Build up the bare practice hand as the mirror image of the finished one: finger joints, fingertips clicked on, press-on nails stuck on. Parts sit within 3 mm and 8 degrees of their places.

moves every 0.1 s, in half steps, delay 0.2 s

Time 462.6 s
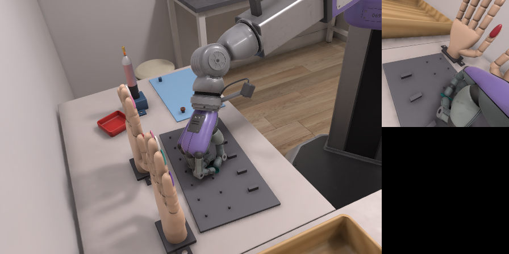C538 R503631377525596490436509423000t518539603i519557603m506537587r491531579l482532570e526577418

R500494500t500499500i500501500
R500492500t500498501
Rt500498500i500502500
Rt500496500i499505501
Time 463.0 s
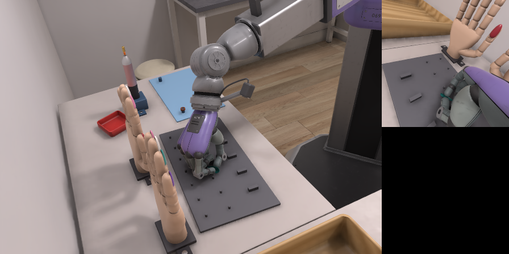C538 R503631377526596490436509423000t518538603i519557603m506537587r491531579l482532570e526576418

Rt500495501i499506502
Rt500496501i499505502
hold
hold
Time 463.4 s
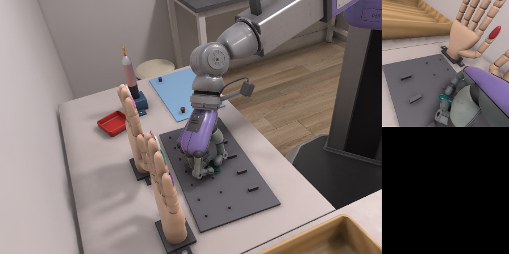C538 R503631377526596490436509423000t518534603i519561603m506537587r491531579l482532570e526576418

R502498502
hold
hold
hold
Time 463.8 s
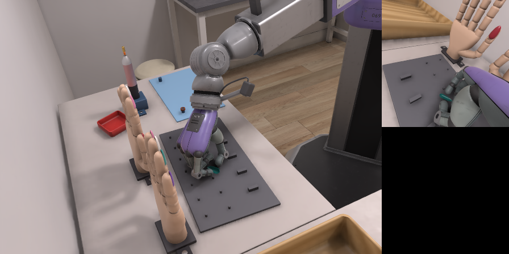C538 R503631377526596490436509423004t518532604i518564605m506537587r491531579l482532570e526576418

R502498502
hold
hold
hold
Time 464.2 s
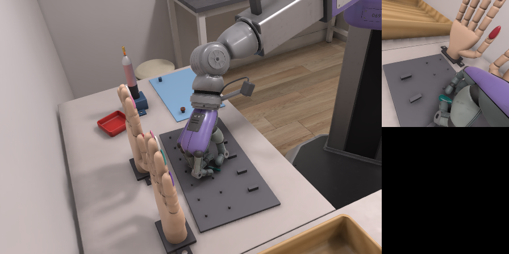C538 R503631377526596490436509423004t518532604i518564605m506537587r491531579l482532570e526576418

hold
hold
hold
hold
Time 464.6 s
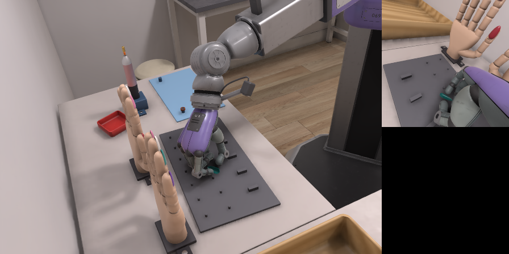C538 R503631377526596490436509423004t518532604i518564605m506537587r491531579l482532570e526576418

hold
hold
hold
hold
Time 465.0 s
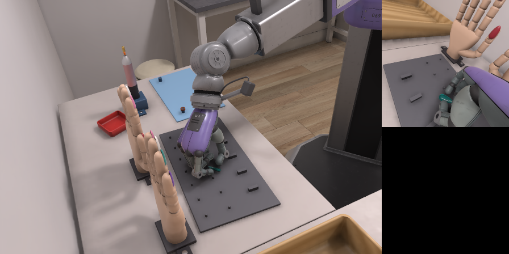C538 R503631377526596490436509423004t518532604i518564605m506537587r491531579l482532570e526576418

hold
hold
hold
hold
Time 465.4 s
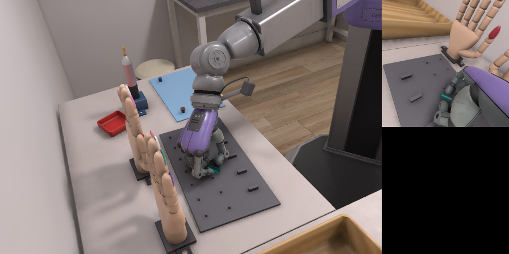C538 R503631377526596490436509423004t518532604i518564605m506537587r491531579l482532570e526576418

hold
hold
hold
hold
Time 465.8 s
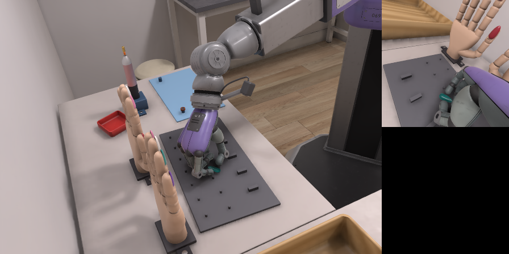C538 R503631377526596490436509423004t518532604i518564605m506537587r491531579l482532570e526576418

hold
hold
hold
hold
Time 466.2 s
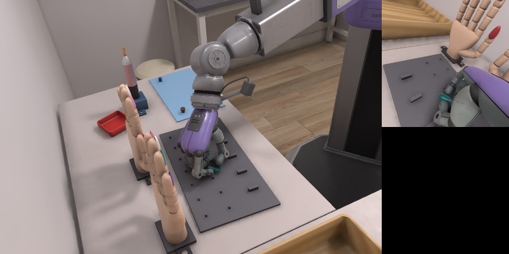C538 R503631377526596490436509423004t518532604i518564605m506537587r491531579l482532570e526576418

hold
hold
hold
hold
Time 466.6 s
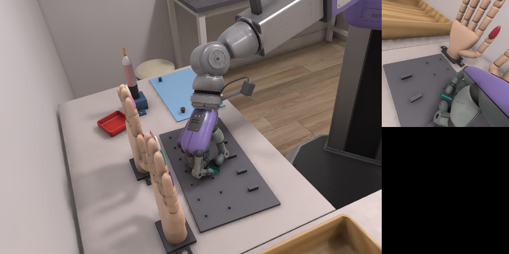C538 R503631377526596490436509423004t518532604i518564605m506537587r491531579l482532570e526576418

hold
hold
hold
hold
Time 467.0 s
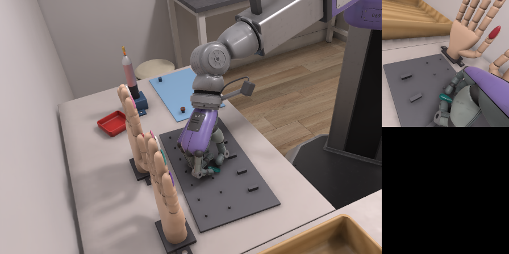C538 R503631377526596490436509423004t518532604i518564605m506537587r491531579l482532570e526576418

hold
hold
hold
hold
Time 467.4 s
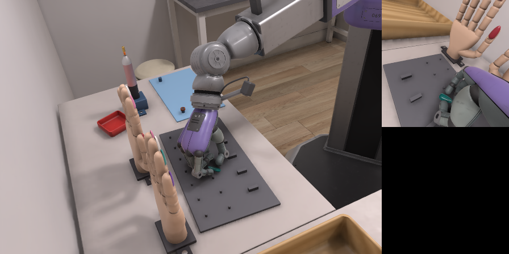C538 R503631377526596490436509423004t518532604i518564605m506537587r491531579l482532570e526576418

hold
hold
hold
hold
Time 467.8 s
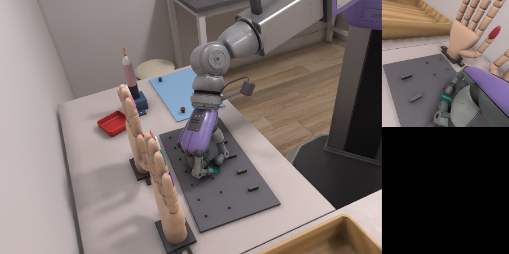C538 R503631377526596490436509423004t518532604i518564605m506537587r491531579l482532570e526576418

hold
hold
hold
Rt499503500i500497500
